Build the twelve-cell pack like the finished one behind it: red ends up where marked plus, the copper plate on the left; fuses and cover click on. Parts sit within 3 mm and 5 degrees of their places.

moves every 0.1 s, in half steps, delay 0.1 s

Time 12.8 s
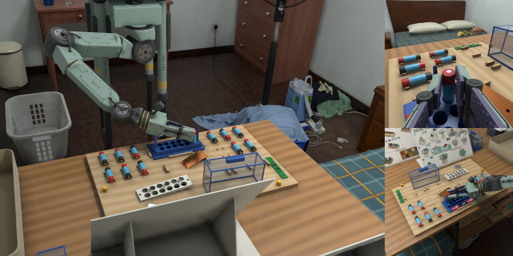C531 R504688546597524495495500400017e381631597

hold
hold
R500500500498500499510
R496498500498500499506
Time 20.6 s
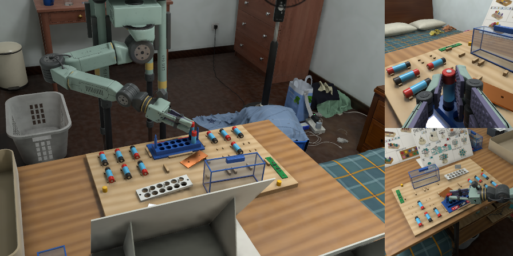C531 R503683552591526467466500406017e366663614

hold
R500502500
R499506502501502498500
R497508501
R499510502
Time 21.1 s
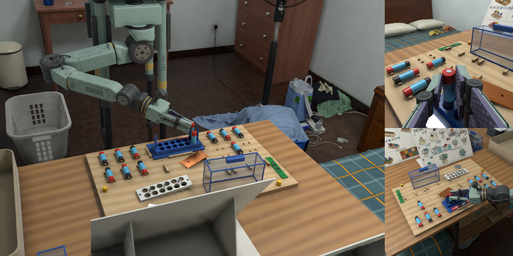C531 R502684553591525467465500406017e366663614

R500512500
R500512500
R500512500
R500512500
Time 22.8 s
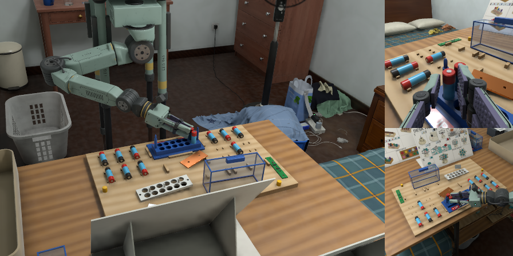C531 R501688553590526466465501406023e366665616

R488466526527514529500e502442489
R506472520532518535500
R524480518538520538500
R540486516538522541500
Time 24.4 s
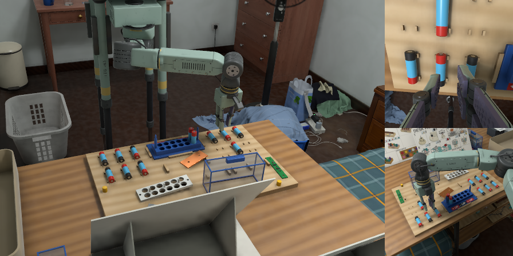C531 R536686563498599515411505455024e452628568

R512516500
R503504499
hold
R498500499500500500500
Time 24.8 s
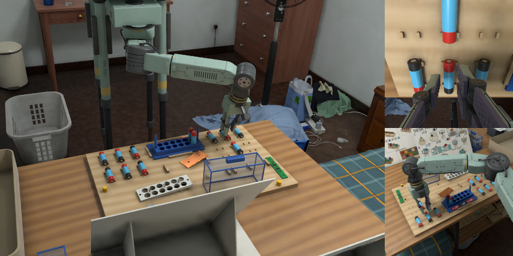C531 R541691563489597523409500459024e460630569

R500500500
hold
R500506500
R499522502
R499534502
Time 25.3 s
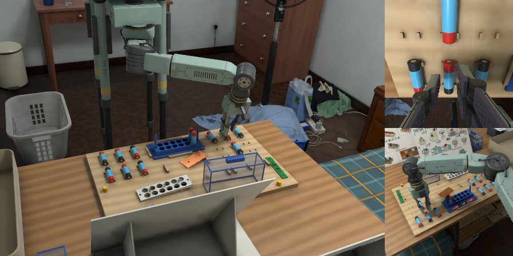C531 R541691563489597523409500459024e460630569

R500532500
R500520500
R500508500
R500502500500500500489
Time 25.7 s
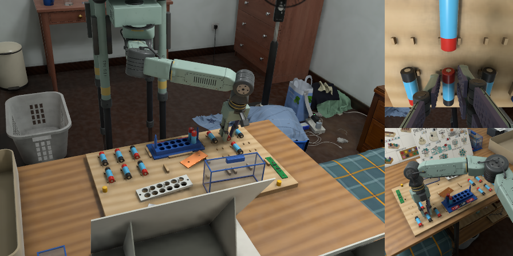C531 R541698563489597523409500459023e460633568

hold
hold
hold
hold
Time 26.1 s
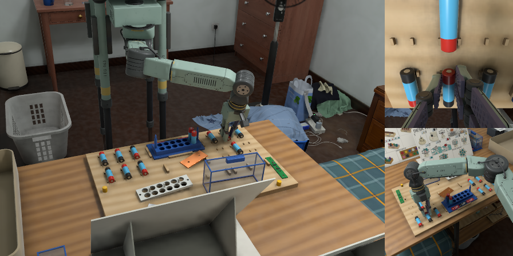C531 R541698563489597523409500459018e460633568

hold
R500496500
R500486500
R496466500498498496500
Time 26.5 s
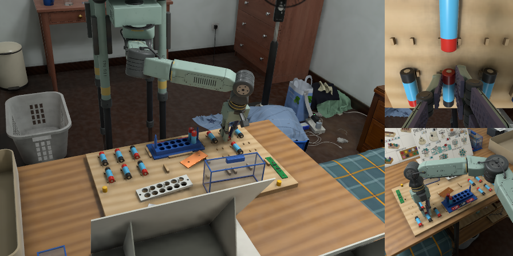C531 R541698563489597523409500459017e460633568

R489436498491494487500
R480412494483488478500
R463406488474482470500
R448418486470478462500e370482510
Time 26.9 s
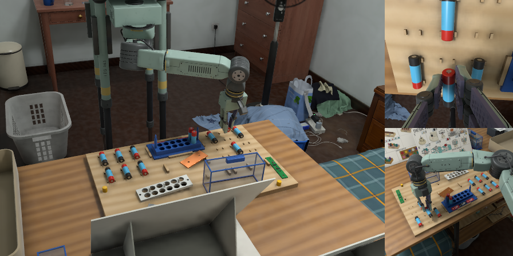C531 R539685562497599516411505455017e452626569

R438432482467478458500e352516513
R433448479466476457500e347530524
R431462478466476457500
R428472478464476456500
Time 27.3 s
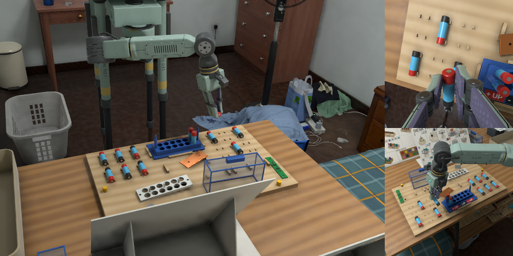C531 R528671559523597496421516440017e421626573

R427482477465474454500
R428492478465474454500
R430504477464476456500
R432514476464476456500
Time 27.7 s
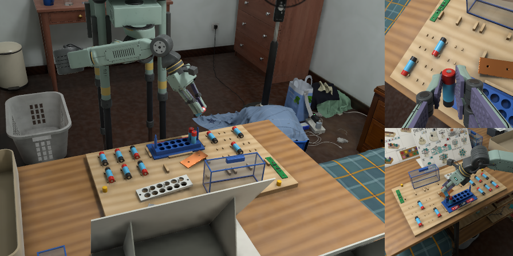C531 R510666554560577477444520420017e389645586

R438526475462474455500
R451540473464474456500
R470556472466476457500
R493564474470482465500
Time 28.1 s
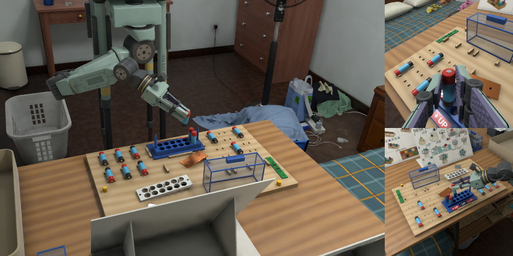C531 R497671548585545474465511407017e376682607

R515558481481490481500
R524542489493494493500
hold
R504506498
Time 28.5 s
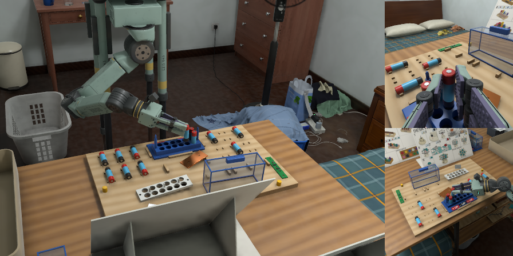C531 R498682544594525477476503403017e384705617

hold
R500500500
hold
R500502500497500501500
R500506500
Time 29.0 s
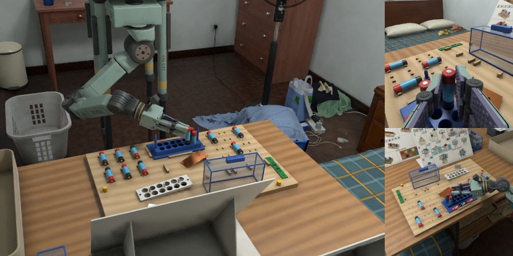C531 R499683544594525478476503403017e384705616

R500510500
R500510500
R500510500
R502512501
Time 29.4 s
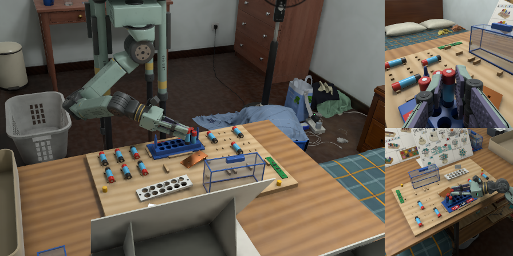C531 R499685544594525477476502403017e384706617

R500512500
R500512500
R500512500
R500510500
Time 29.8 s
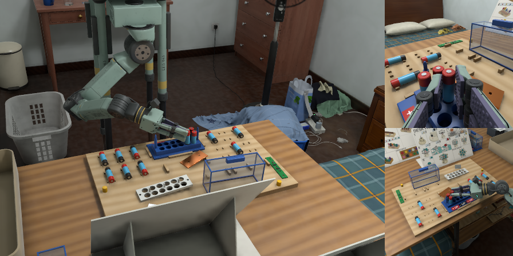C531 R499687544594525477476502403017e385708619

hold
hold
R500500500500500500510
R500500500498500499505
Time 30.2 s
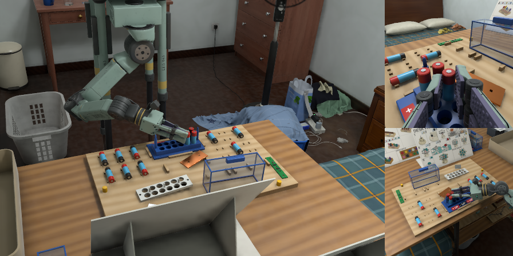C531 R499689544594525477476502403017e385708619

hold
R485490502502502504500
R458474507508506510500
R435462506518512521500
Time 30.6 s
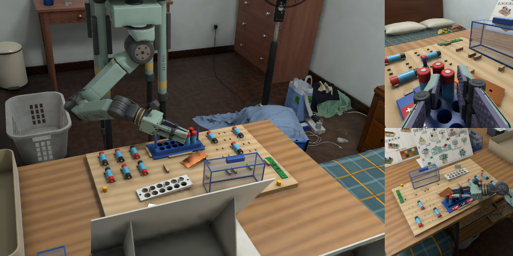C531 R498688544594526477476502403022e384708620

R425458502527518532500
R428460494532522539500
R436468488535522541500
R442478482538524545500
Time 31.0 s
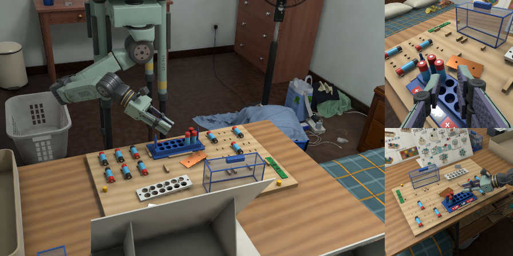C531 R483679544582550472462512408022e371686617

R450484478538524545500
R458490476536524544500
R461496473538526545500
R464502470538526545500
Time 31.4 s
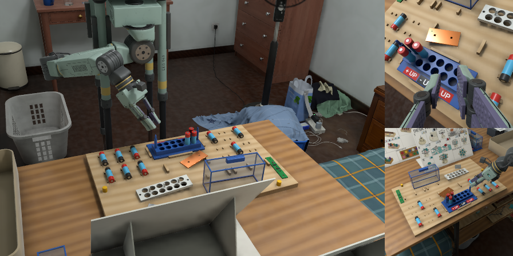C531 R473676541560577477444519420022e370655607

R469508471538524545500
R473516471536524544500
R474524470537526547500
R477534469537526547500
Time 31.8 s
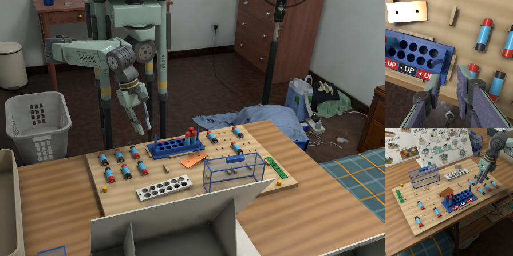C531 R465677534523597496422516440022e383634594

R482546469536524544500
R486554477528518534500
R491554487515510521500
R496540495507504511500
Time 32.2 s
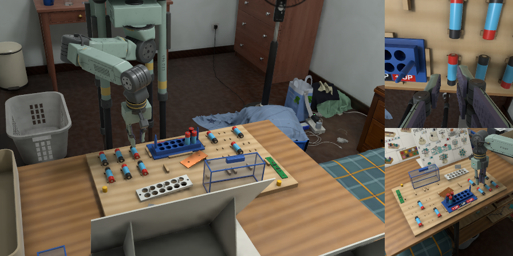C531 R461684528496598518410505456022e402629580

R498518499
R500506500
hold
hold
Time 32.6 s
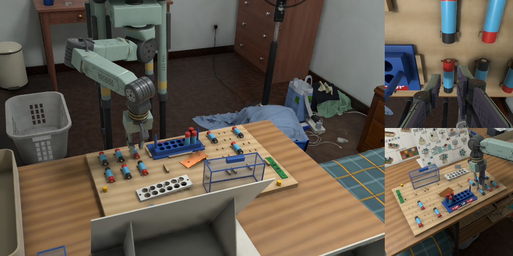C531 R460691527489597524409500459022e404631578

R500512500
R500528500
R500534500
R501528498
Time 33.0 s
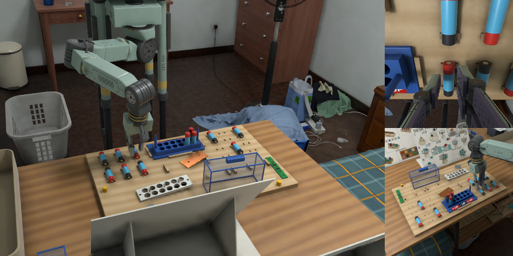C531 R460694527489597524409500459022e404633578

R500518500
R500506500498500499490
hold
R502500501500500500500
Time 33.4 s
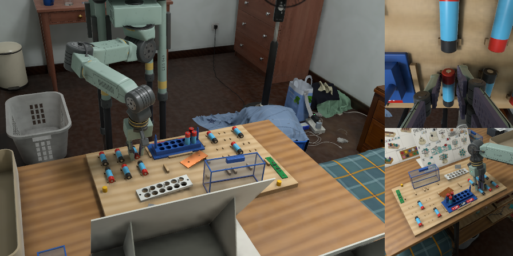C531 R460698527490597523409500459021e404635578

hold
hold
R500494500
R500484500
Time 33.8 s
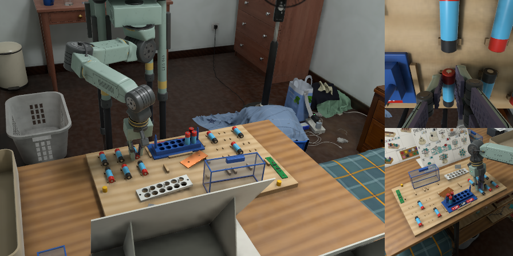C531 R460698527489597523409500459017e404635578

R505462503494498494500
R514438509485492483500
R524426515475486472500e448484538
R535430520470480465500
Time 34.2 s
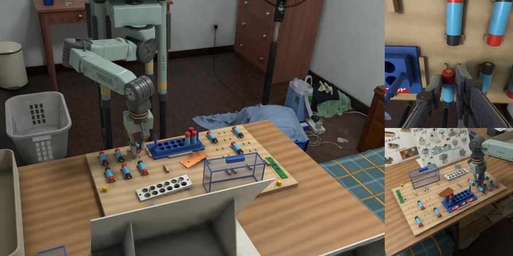C531 R462690528495598517410503457017e400631580

R542442524468478461500
R544450528465478459500
R543460530465478459500
R545468531463478458500
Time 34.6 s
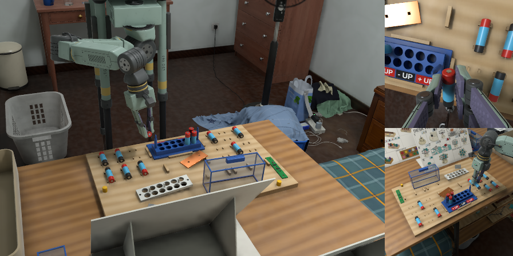C531 R470677533521598494420513441017e386633591

R545478531463476458500
R545484533464476456500
R543490532466478457500
R542498531463476458500
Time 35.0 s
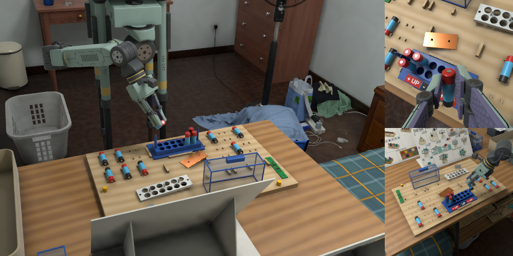C531 R480671540553581475437517424017e374648601

R543508530463476458500
R541516528465478459500
R541528526465478461500
R538540522467478462500
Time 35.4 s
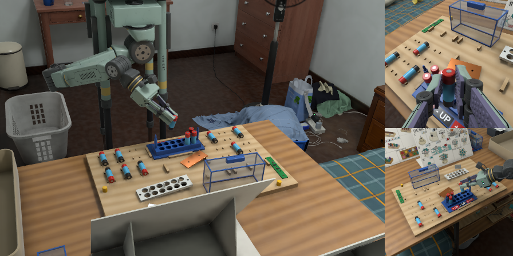C531 R489672546579552467456511411017e370675612

R534544514474484470500
R528544508483490482500
R517532503493496493500
R507516500
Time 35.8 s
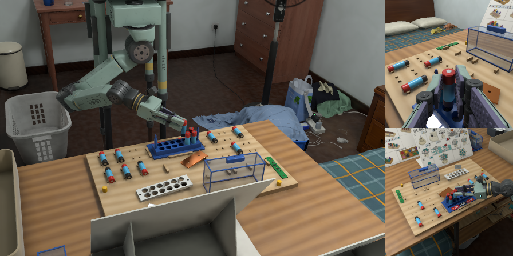C531 R496681550592526470468501405017e378702623

hold
hold
hold
hold
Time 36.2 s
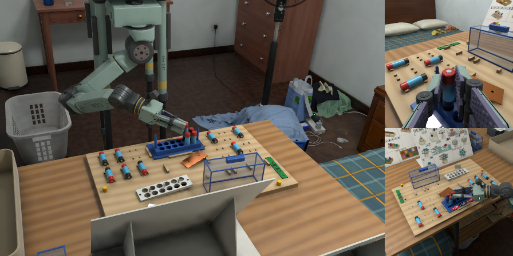C531 R497683550592525470469500405017e379703623

hold
R499504502497500501500
R499508502
R500510500
R500510500
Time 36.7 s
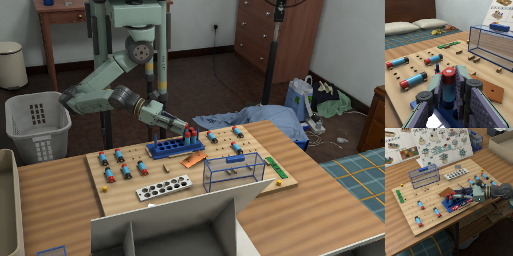C531 R497684550592525470469499405017e379704624

R500510500
R500510500
R500512500
R500512500
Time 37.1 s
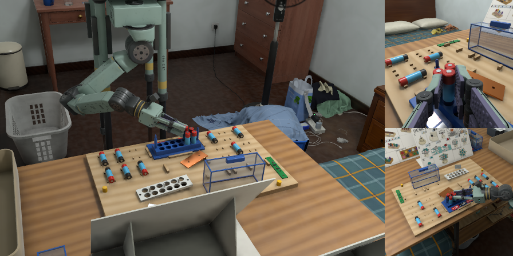C531 R497686550592525470469499405017e379705625

R500510500
R500510500
R500508500
hold
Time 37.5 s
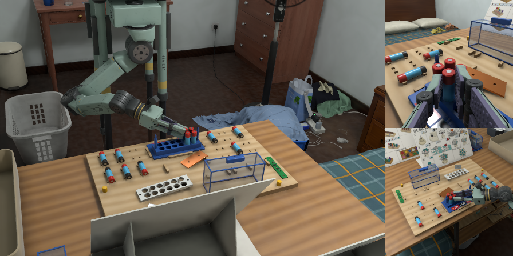C531 R497688550592525470469499405017e379706626

hold
R500500500500500500510
R500500500500500500506
hold
hold
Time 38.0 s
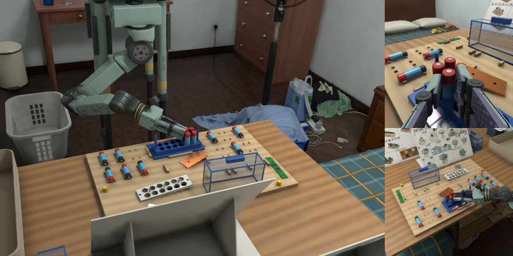C531 R497689550592525470469499405022e380707626

R497498501
R480484509502500501500
R458468518506502506500
R456450529517510518500
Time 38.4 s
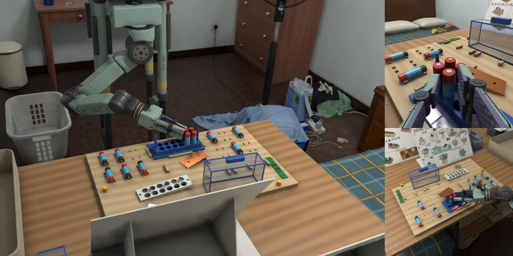C531 R495688551592526470469500405023e379706627

R468440539527516532500e441378465
R500448540535520539500
R534464533536522540500
R559474526538522541500
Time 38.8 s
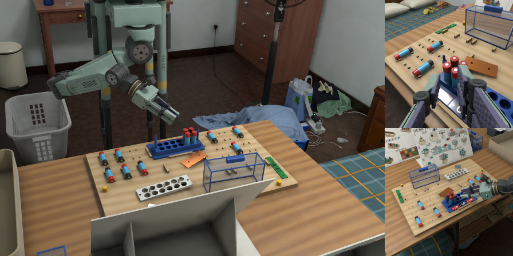C531 R489676558581549467458509410023e368682620

R573482523538524541500
R581492521536524540500
R588498518536522537500
R593504514536522537500
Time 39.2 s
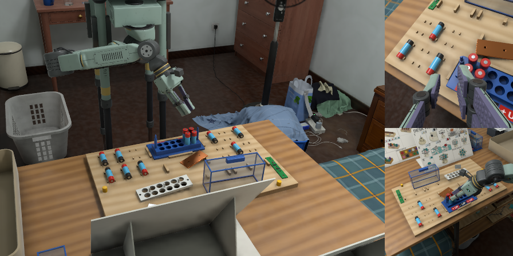C531 R504673563555579474439517422023e383645591

R596508513533522538500
R599514513533520538500
R600520511532520535500
R601528509532520535500
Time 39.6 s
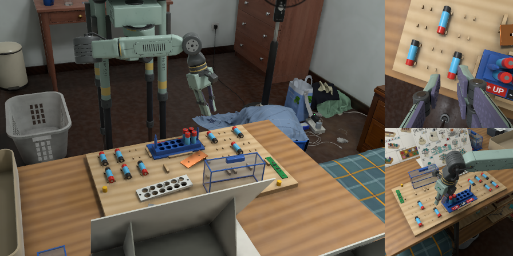C531 R524674566527596490423515438023e418626574

R597534507532520535500
R589542505531518534500
R581552504527516532500
R556552502519512522500
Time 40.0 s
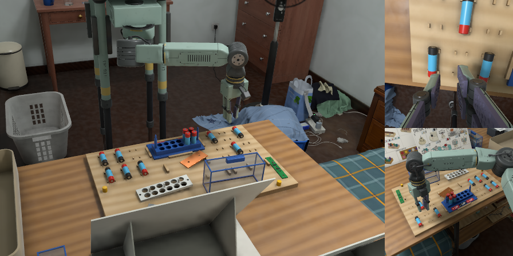C531 R545681568500599513412506453023e456626569

R534550503511508512500
R513532499502504504500
hold
hold
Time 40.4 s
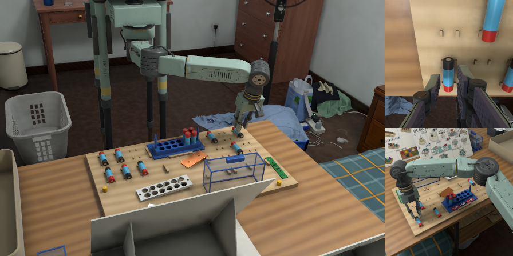C531 R554691569489596524409500459023e471633571

hold
hold
R500518500
R500534500
